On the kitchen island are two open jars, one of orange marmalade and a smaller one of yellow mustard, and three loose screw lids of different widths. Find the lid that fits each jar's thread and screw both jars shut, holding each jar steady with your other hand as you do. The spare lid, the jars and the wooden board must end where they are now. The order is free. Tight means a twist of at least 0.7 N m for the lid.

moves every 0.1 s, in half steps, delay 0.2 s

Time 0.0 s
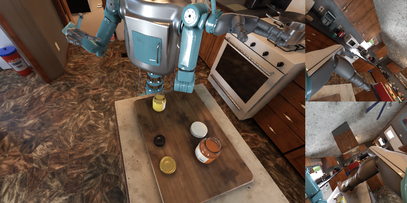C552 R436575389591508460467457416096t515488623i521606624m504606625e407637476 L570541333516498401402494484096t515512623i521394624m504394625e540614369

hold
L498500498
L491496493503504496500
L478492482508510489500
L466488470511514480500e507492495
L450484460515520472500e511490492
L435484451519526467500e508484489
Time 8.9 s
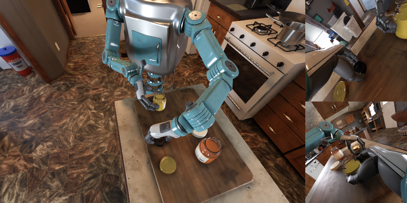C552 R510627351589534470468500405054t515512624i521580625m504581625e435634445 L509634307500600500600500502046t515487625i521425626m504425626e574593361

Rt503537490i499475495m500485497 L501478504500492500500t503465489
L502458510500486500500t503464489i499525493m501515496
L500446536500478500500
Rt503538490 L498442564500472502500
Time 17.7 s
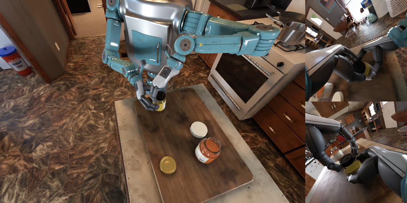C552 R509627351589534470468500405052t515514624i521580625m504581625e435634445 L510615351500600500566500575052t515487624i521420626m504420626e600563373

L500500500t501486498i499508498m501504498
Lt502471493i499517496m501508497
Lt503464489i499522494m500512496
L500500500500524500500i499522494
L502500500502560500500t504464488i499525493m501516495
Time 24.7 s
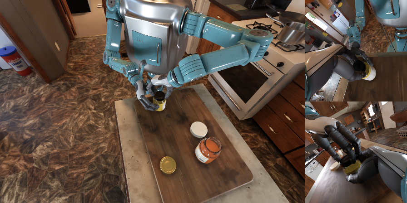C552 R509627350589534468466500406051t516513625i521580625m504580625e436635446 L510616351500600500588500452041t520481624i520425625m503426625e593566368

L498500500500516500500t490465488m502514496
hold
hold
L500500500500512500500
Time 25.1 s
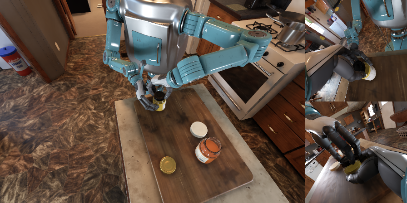C552 R509627350588534468466500406051t517513625i521580625m504580625e436635446 L510616351500600500584500446041t519481624i520425625m503425625e591566367

L500500500500520500500t489465488i501524494
Rt498538489m500488498 L500500500500516500500
hold
L498502498t490466488i498518494m502516495
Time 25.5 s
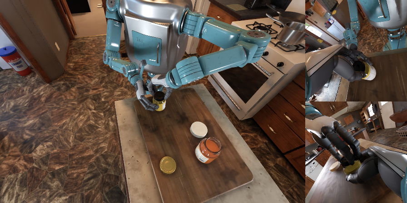C552 R509627350588534468466501406051t518514625i520580625m504580625e436635446 L510616351500600500580500440040t518481624i522427625m503425625e590566366

Lt490468489i498516495
Lt490469490m502515496
L498502498500510502500i498516496
Rt496538489i501475495 L498502498500516502500
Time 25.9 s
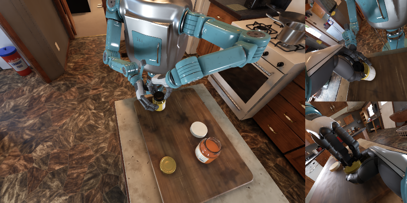C552 R509627350588534468466501406051t518514625i520580625m503580625e436635446 L511616351500600500579500439039t516481624i523429625m504424626e590566366

L497502495500512500500i499514496
L497502495500506500500
Rt495537489 Li499516496m501516495
Lt492469490
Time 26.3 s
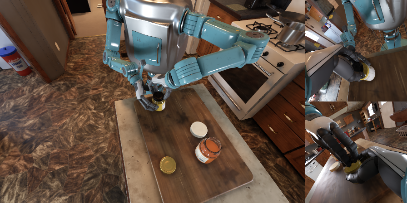C552 R509627350589534468466501406051t518514624i521581625m503580625e436635446 L511615351500600500575500434038t515480624i522429625m505424626e589566366

Rt497528494i500480497m501490498 Lt497477494i499512497m500512496
Rt498510499i500493500m500497500 Lt497492498i500504499m500504499
Rt500499500i500501500m500501500 Lt499500500i500499500m500499500
R504500501498496502500t500499500i500501500m500501500 Lt498501500i500499500m500498500
R504500501t500498500i500501500m500501500 Lt498501500i500498500m500498500
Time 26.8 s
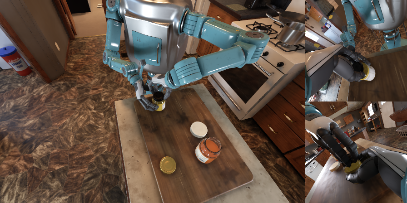C552 R509627350589534469466501406052t518514624i520581626m503581625e435635445 L511615351500600500575500434039t517481624i522429625m505424626e589566365

Rt500498500i500501500m500501500 Lt498501500i500498500m500498500
Rt499494500i500504500m500505500 Lt498505500i500494500m500495500
Rt498489500i501511500m501511500 Lt498511500i499487500m500490500
Rt498491500i501509500 Lt499514500i499486500
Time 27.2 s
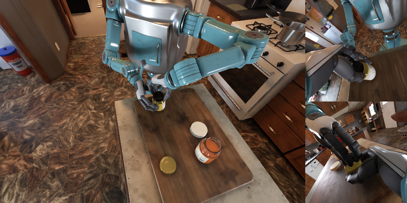C552 R510627351589534470467500405057t519512625i520584626m503583626e435634445 L510616351500600500574500433045t516483624i523426625m505421626e588566365

Rt498496500i501503500m501504500 Lt500508500i499491500m500495499
Ri500498500m500498500 Lt500502500i499497500
Ri500497500
Rt499501500 Lt500499500
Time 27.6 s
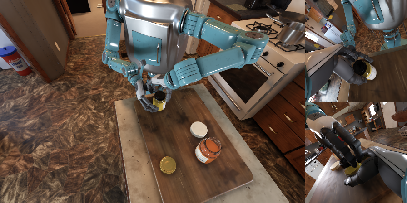C552 R510627351589534470468500405076t517502625i521594626m504593626e435634445 L510616351500600500574500433067t515495624i522413625m505412626e588566365

hold
L500500498500494500500
L498500498500464500500e526496514
L498498498500430500500
L500496498498414500500
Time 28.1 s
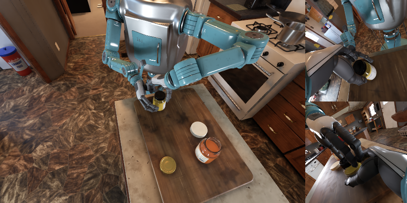C552 R509627351589534470468500405073t515503625i521591626m504591626e435634445 L510616351500600500576500434068t515495624i521412625m505412625e588566365

L500496500500418500500e550498532
L498498500502448502500
R500502500
hold
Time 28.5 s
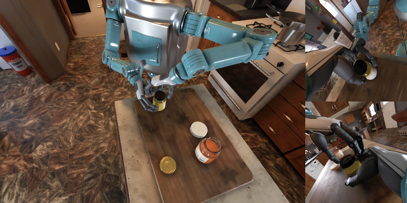C552 R509627351589534470468500405073t515503625i521591626m504591626e435634445 L510615350501600500599499485068t515495624i521412625m505412625e599566372

hold
R502500502t500502500i500498500m500497500 L502502502
R504500503t500507500i500493500m500492500e495498495 L504504503
R504500501t500511500i500489500m500488500e493496495
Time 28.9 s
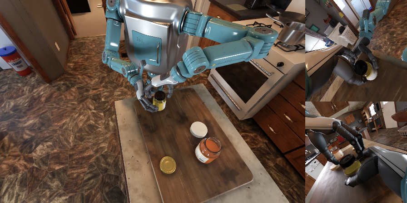C552 R509627350589534470468500405073t515503625i521591626m504591626e435634445 L510615350500600500600500493068t515495624i521412625m505412625e600566373

Rt500511500i500489500m500488500
Rt500510500i500489500m500488500
Rt500505500i500498500m500498499
Rt501520497i500491498m501495497
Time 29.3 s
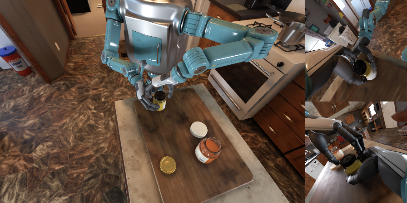C552 R510627351589534470468500405056t515511625i521582626m504581626e434634445 L510616350500600500600500493068t515495624i521412625m505412625e600566373

Rt502535492i499483496m501491496
Rt503537491i499479496m500488497
Rt503538490i499475495m500484497
Rt503537490
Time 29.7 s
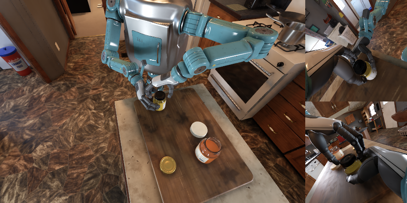C552 R510627351589534470468500405052t515513625i521580625m504580625e434634445 L510616350500600500600500493068t515495624i521412625m505412625e600566373

hold
Lt500496500i500504500m499503500
Lt500491500i500509500m499508500
Lt500487500i500513500m500512500
Lt500488500i500512500m500512500
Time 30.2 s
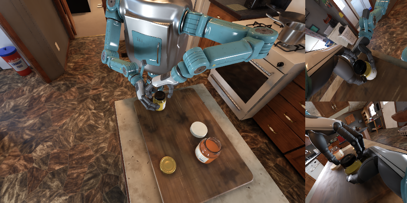C552 R510627351589534470468500405051t515513625i521579625m504579625e434634445 L510616351500600500600500493067t515494624i521413625m504412625e600566373

Lt500490500i500512500m500512500
Lt501502500i500501500m500505500
Lt501488498i500508498m500501499
Lt502473494i499516496m500504498
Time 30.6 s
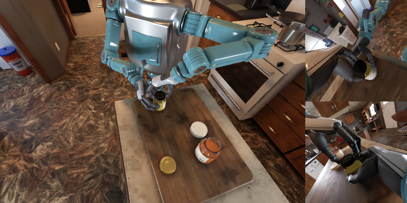C552 R510627351589534470468500405051t515513625i521579625m504579625e434634445 L510616351500600500600500493044t515485625i521424626m504426626e600566373

L500500500500504500500t503463489i499522494m500508497
L500500500500522500500i499523494m501509497
L500500500500544500500t504464489i499526493m501512497
L498500502500554500500e467492477
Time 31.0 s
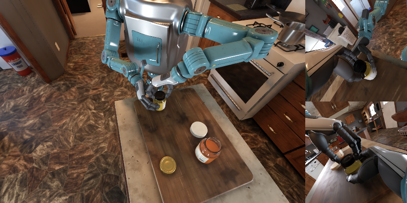C552 R510627351589534470468500405051t515513625i521579625m504579625e434634445 L510616351500600500599500490042t514482624i521424625m504426625e600566373

L498500502500552500500t500464489
L499498504500534500500
L501498504500516500500t492464489i501527493m501508498
Rt501540489i500479495m501488497
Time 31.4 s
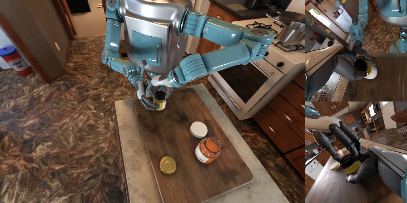C552 R510627351589534469467500406051t516511625i521577625m504578625e435634445 L510616350500600500591500459040t523482624i519424625m504429624e594565369

Lt490465488
L499500504500504498500t489465488m501508497
L499500504500512498500
L500500502500520500500t490465488i501528492
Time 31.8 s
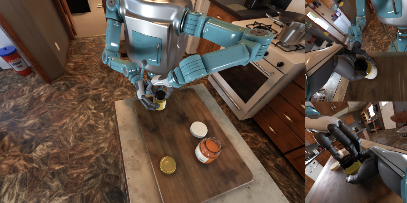C552 R510627351588534468466500406051t516510625i521576625m504577625e435634445 L510616350499600500589501454040t522481624i519423625m503429625e593565368

L502500502500518500500
hold
Lt503467489i500531491m501509498
Rt505541490i499482496 Lt510473491i500530491m500508498
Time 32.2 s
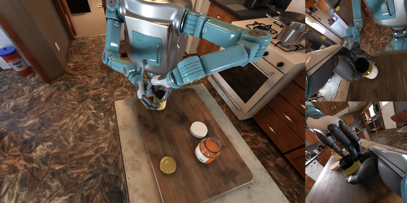C552 R511627351589534469467499406052t513510625i522576625m505577625e435634445 L510616350499600500584501446030t507474622i520426625m504433623e592565367

Rt505531494i499486497m499491498 Lt515477492i500524493m500505499
Rt501511499i499495499m500497499 Lt511499501i500506498m500495502
Rt498499500i500499500m500501500 Lt504528509i500482504m500486503
Rt498499500i500501500 Lt500542510i500473505m500473503
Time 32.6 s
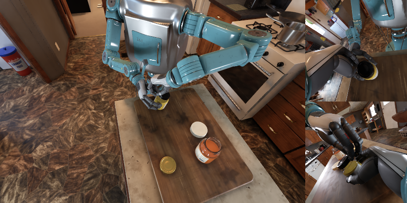C552 R512626351589534470468499405052t514510625i522576625m505578625e435634445 L510615351499600500584501445000t510449615i521444621m504440622e591565367

Rt498499500i500502500m500501500 Lt501543507i500471503
Rt499498500i500503500m500502500 Lt504533501m500486501
Rt500495499i500506500m500506500 Lt504521499m500495500
Rt501494499i500511500m499511500 Lt502505500
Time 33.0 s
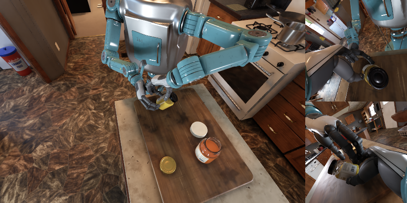C552 R510627351589534470468500405056t513507625i522578625m505579625e434634445 L510616350500600500584500445059t513489624i521416626m504414625e591565367

Rt502494499i499512500m499511500 L498500500t500496501
Rt502497500m499506500
Rt502500500 Lt499496500
hold
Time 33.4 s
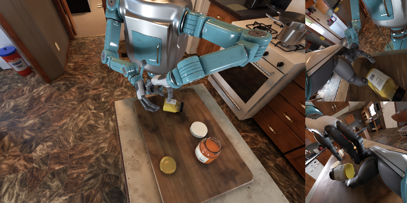C552 R510627351589534470468500405074t514501624i522590625m504591625e434634445 L510616351500600500584500445072t516498624i521411626m504411625e591565367

L500500500500494500500
L501500504500466500500
L503500507500436500500
L503498507500424500500
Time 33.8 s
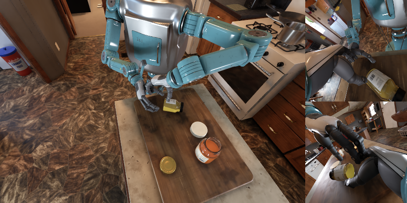C552 R510627351589534470468500405075t515502624i521591625m504591625e434634445 L510616351500600500585500447069t515495624i521411626m504411625e592565367

Re500500500 L499498504500426500500e538494528
L498498500500454502500
L498500500502484502500
hold
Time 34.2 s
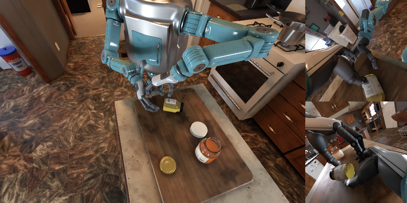C552 R510627351589534470468500405075t515502624i521591625m504591625e434634445 L510616352500600499600500499069t515495624i521411626m504411625e601565373

R500500500
R498498502t500499500i500501500m500502500 L500498500500498500500t500503500i500497500m500497500
R485494506t500493500i500507500m500507500 L502492500502494502500t500508500i500491500m500492500
R468488511t500489500i500512500m500512500 L502484498507490505500t500509500i500491500m500491500
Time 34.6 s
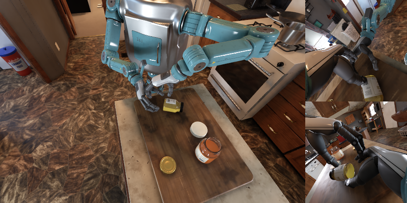C552 R510627351589534470468500405075t515502624i521592625m504591625e434634445 L510616352499600500600501502069t515495624i521411626m504411625e602565374

R451480517t500488499i500512499m500513500 L504478499511484510500
R440476521m500508500 L507474497512478514500
R438474521 L510474498516476517500
R443474517 L517478495518474517500
